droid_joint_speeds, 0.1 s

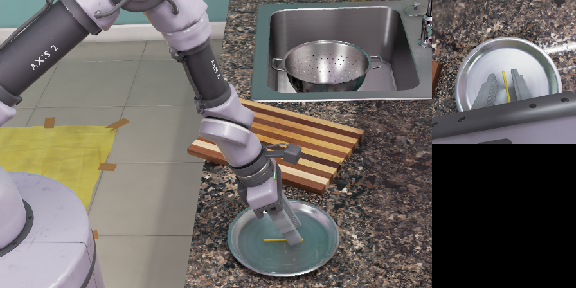R joints 62 52 113 -125 14 -37, 229 -468 942, 2 -40 -91, -100 -4 0, 30. Torso joints 290. Camera -718 -471 1828, 80 11 -59, 8 -99 -7

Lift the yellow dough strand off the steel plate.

[0.00, 0.08, -0.04, -0.14, 0.02, 0.13, 0.73, 0.000]
